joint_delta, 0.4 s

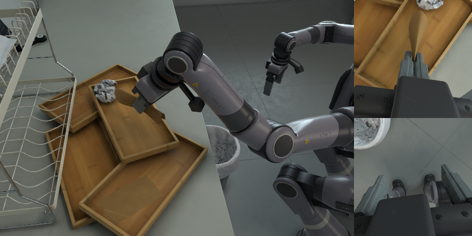R joints 69 21 -74 103 -108 101 -103, 398 -66 566, 0 0 -100, 0 -100 0, 94. L joints 101 60 -37 52 55 -109 -22, 485 617 898, 52 6 -85, -1 -100 -8, 6. Torso joints 42. Camera 90 995 1391, 43 -56 -70, -79 -61 0

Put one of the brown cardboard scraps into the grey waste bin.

L467588426763712470694499
